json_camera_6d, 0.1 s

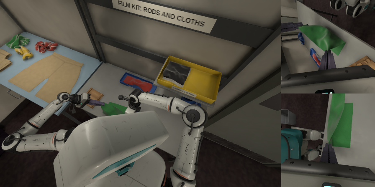R -72 169 870, -20 61 77, 43 -65 62, 2. L -284 80 945, 71 22 66, -67 47 57, 2. Base. Camera 973, -1 -49 -87
{"right": {"position": [-0.072, 0.169, 0.870], "rotation": [-0.882, -0.453, 0.130, 0.428, -0.653, 0.625], "gripper": 0.002}, "left": {"position": [-0.284, 0.080, 0.945], "rotation": [0.188, 0.851, -0.489, -0.675, 0.474, 0.566], "gripper": 0.002}, "base": [0.000, 0.000, 0.000]}

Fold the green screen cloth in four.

{"right": {"position": [-0.071, 0.171, 0.871], "rotation": [-0.886, -0.444, 0.134, 0.421, -0.650, 0.632], "gripper": 0.000}, "left": {"position": [-0.284, 0.084, 0.948], "rotation": [0.198, 0.850, -0.489, -0.673, 0.481, 0.562], "gripper": 0.000}, "base": [0.000, 0.000, 0.000]}
